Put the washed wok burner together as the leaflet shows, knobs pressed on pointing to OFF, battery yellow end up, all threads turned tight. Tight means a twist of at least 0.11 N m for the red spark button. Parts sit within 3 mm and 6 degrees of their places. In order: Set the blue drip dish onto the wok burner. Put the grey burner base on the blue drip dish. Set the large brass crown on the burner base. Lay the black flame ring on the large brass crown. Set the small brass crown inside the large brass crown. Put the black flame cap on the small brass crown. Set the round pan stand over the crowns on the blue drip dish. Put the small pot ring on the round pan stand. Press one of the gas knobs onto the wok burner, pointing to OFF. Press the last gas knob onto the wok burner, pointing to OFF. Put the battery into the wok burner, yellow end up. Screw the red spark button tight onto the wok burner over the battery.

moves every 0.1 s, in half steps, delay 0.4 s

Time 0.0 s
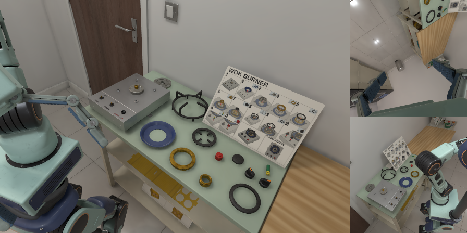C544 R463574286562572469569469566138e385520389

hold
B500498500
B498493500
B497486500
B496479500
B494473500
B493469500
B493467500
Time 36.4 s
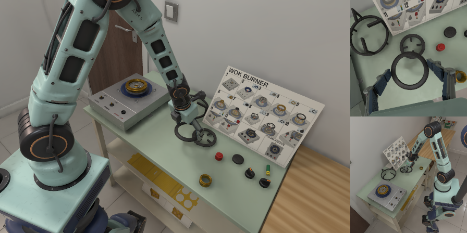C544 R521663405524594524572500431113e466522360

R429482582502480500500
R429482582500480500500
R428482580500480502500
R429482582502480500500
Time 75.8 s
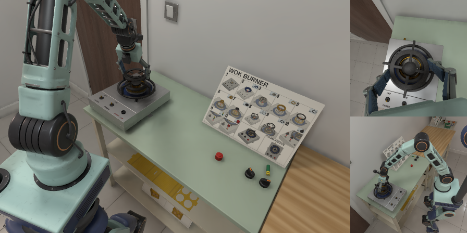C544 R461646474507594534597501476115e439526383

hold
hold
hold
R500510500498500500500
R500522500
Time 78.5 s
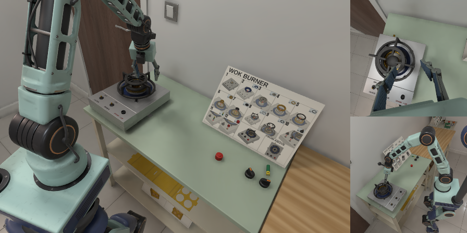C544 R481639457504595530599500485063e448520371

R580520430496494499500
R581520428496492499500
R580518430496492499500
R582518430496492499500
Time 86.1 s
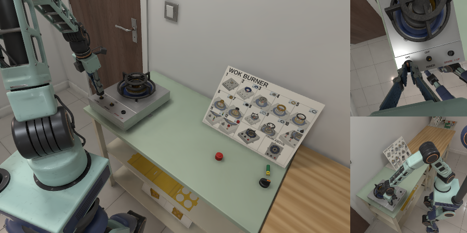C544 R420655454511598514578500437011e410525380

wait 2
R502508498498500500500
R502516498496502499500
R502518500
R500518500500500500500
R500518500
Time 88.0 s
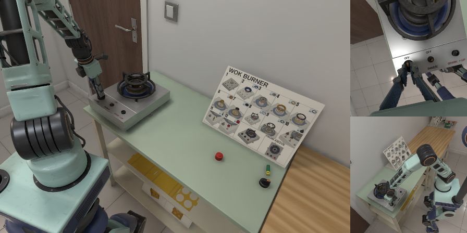C544 R420661453511599513578499437011e410529385

R500508500
R500500500
R500498500
hold
hold
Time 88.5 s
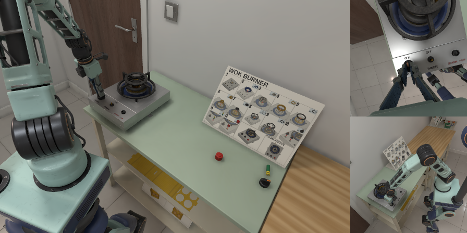C544 R420661453511599513578499437011e410528384

R500498500500500500511
hold
hold
R500500500498500500500
hold
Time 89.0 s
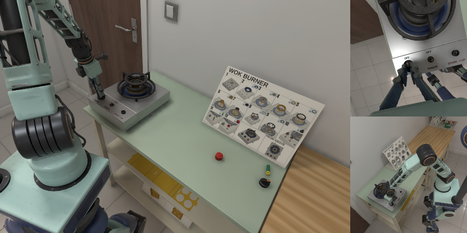C544 R420661453511599513578499437011e410528384

hold
hold
hold
R500476498500502500500
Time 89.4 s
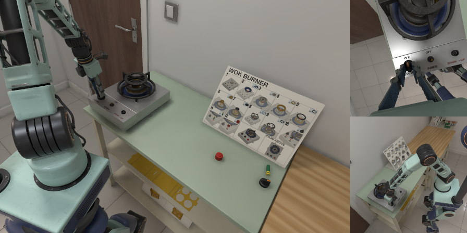C544 R420661453511599512578499437022e410528384

R509454496500504500504
R539454477502510498500
R573470459502518498500
R589484452502520498500
R593496450501518496500
R595502451501518496500
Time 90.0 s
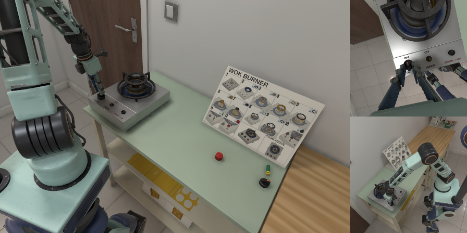C544 R422654453512599512576499435025e412524379

R593504450501518496500
R593506448501518496500
R593508450501518496500
R595508451501518496500
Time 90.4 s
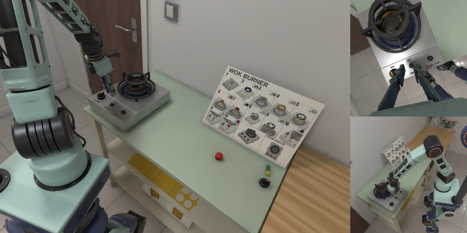C544 R441651442515598512566499425026e419519372

R593508448501518496500
R593508448501518496500
R593506448501516496500
R593508448501516496500
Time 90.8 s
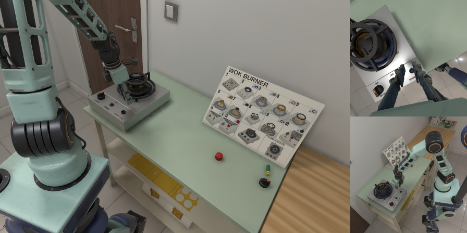C544 R462653430519598511555498417026e425518370

R593508450501518496500
R593508450501518496500
R593506450501518496500
R593506448501518496500
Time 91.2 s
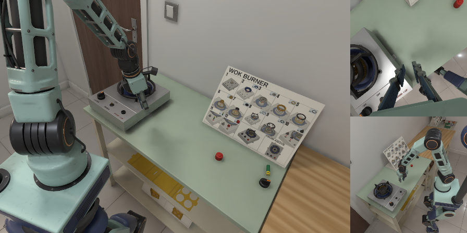C544 R482654419522597509544498410026e433518370

R591506448501516494500
R591508448501516494500
R593506448501518496500
R593508448501518496500
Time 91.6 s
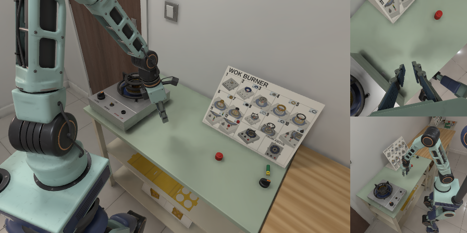C544 R503656408525597507531499405026e442519371

R593506450501516496500
R593506448499518496500
R593506448499518496500
R593506448501516496500
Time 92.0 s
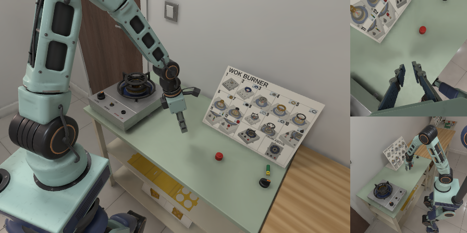C544 R523657396528596504518499402026e454522371

R594506446501516496500
R591508448501518494500
R591508452501518494500
R591506450499518496500
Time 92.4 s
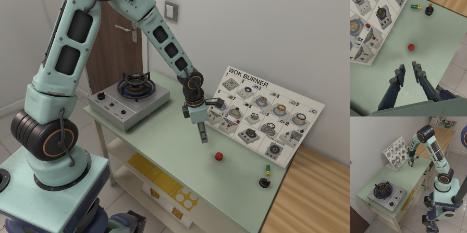C544 R543659385531595500505498400026e466527371

R591506448499516496500
R591508450501516494500
R591510448501518494500
R591514450499518496500
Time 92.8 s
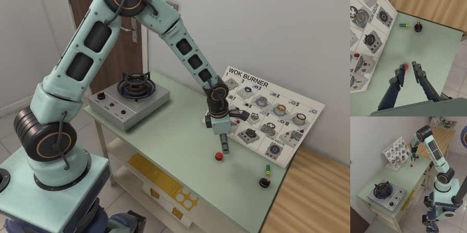C544 R564661373533594496492499400026e479535370

R586518453499518496500
R566520464501516496500
R545522476501512496500
R523514488
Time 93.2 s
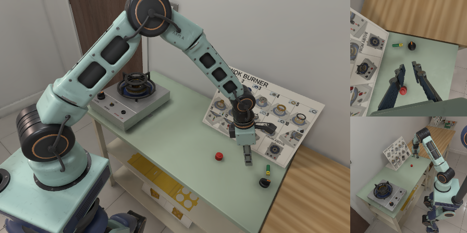C544 R584663362534594492478499402026e492545368

hold
hold
R500500500500500498500
hold
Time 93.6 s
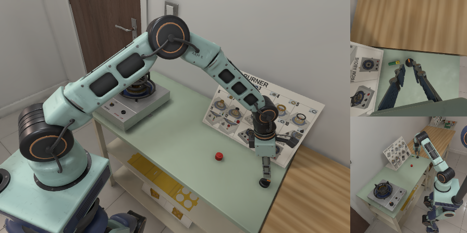C544 R597668355534593488468499405026e499554367

hold
R502526498
R507550497
R507556497
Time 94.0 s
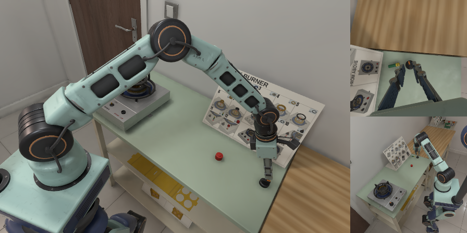C544 R597668354536593488468500405026e499554367

R502544498500500500474
R500526500
hold
hold
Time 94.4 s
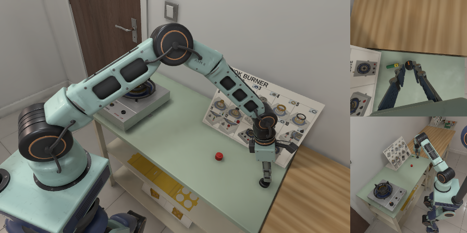C544 R598675354536593488468500405026e502559367

hold
hold
hold
R498478502500498500500
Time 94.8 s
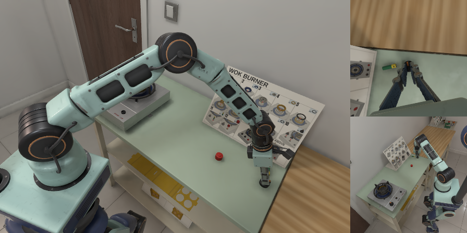C544 R598679354536593488468500405012e503561367

R489456506500494500500
R459450521500488500500
R430460538500482500500
R414470547500480500500
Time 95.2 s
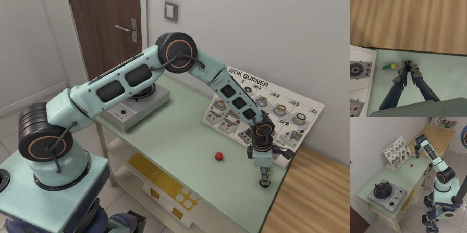C544 R598679354536593488468500405011e503561367

R409478548500480502500
R408486548500480502500
R407488550500480502500
R408488548500480502500
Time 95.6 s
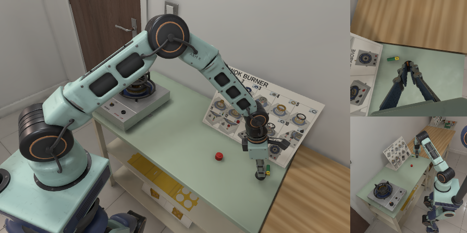C544 R587669360538592492479500402011e492546367

R409490548500482502500
R409492548500482502500
R407492550500482502500
R407490550500482502500
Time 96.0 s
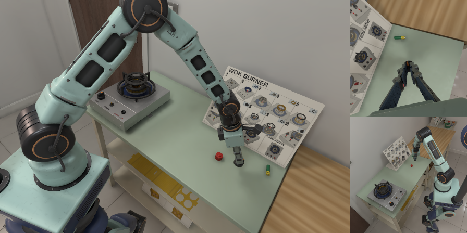C544 R567666371538592498494500400011e480534368

R409490548500482502500
R409490548500480502500
R409490548500480500500
R405490549500482500500
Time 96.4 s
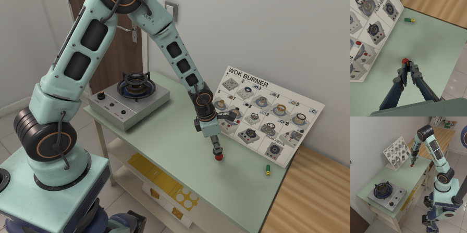C544 R546664381538592503508500400011e467527370

R407490550500482502500
R408492548500482502500
R408492548500482502500
R407490550500482500500
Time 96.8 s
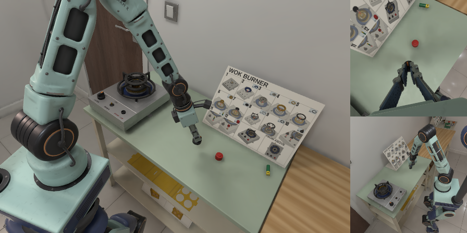C544 R526661392537592508523500403011e453522371

R407490550500480500500
R407490550500480502500
R405490549500480502500
R405490549500480500500
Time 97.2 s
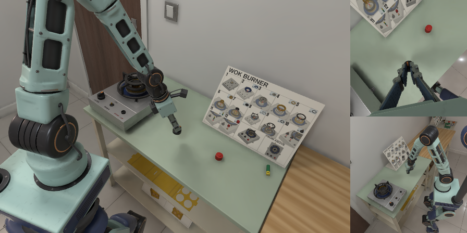C544 R506659403535593513536500407011e438519371

R405490549500482500500
R405490549500482502500
R405490549500480502500
R405490549500480500500
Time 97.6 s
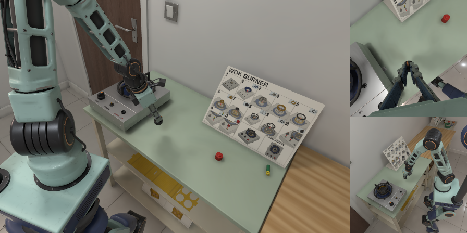C544 R486657413533593518550499413011e424518370

R405490549502480500500
R406492547502480502500
R408492548500480502500
R410496546500480502500
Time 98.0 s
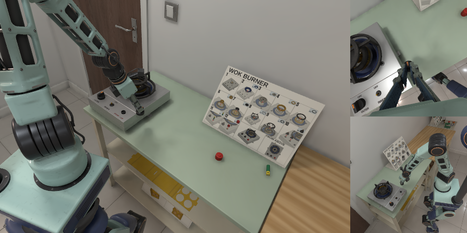C544 R468655423531593522560499420011e414518368

R415500543500482500500
R444508528502486500500
R475516512
R495514503
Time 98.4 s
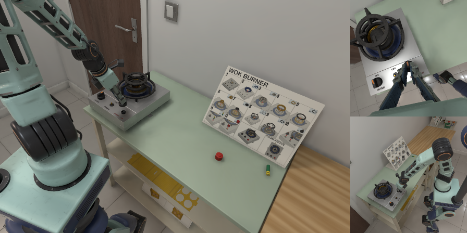C544 R445653435527593526572499431011e402520365

R500506502500498502500
R500502500
hold
hold
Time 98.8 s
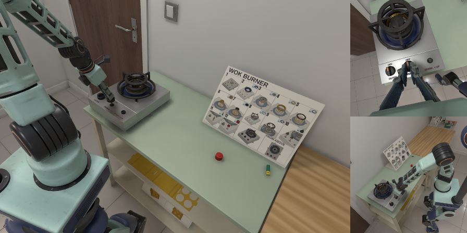C544 R435655440524592529578499437011e399522367

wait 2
R502506498500502500500
R502512498
R500516500
R500514500
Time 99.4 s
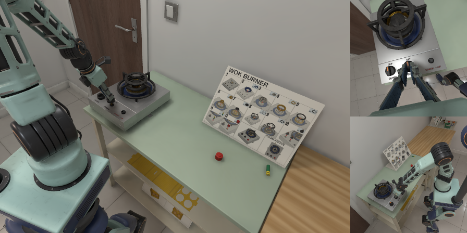C544 R435655440524593529578500438011e400522368

R500516500
R500518498
R500512500
R500504500
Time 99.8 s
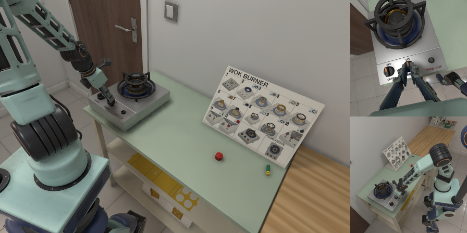C544 R435658440524593529577500437011e399523370

R500504500498500502500
hold
hold
R500512500
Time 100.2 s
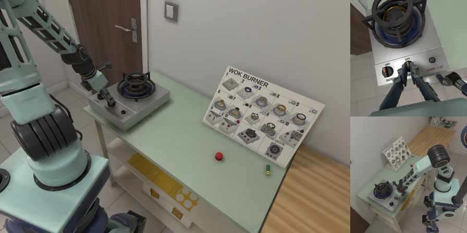C544 R435660440524593529578500437011e399524372

R502520502
R502528502
R504532503
R503534505
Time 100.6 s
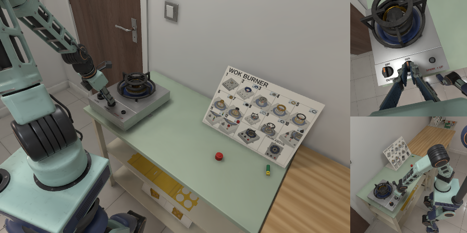C544 R435660440524593529578500437011e400524372

hold
hold
R502524502
R502516500
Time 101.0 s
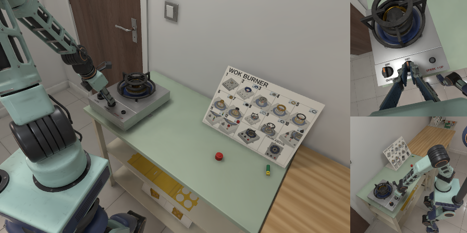C544 R435661440524593529578500437011e400524373

R500506500
R500500500
R500498500
hold
hold
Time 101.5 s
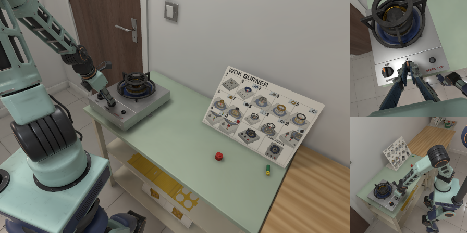C544 R435661440524593529578500437011e399524372

R500498500498500502511
hold
hold
hold
hold
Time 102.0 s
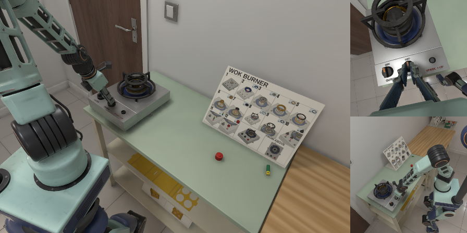C544 R435661440524593529578500437011e400524372

hold
R500476498
R511452498500500498505
R545454488502498498500
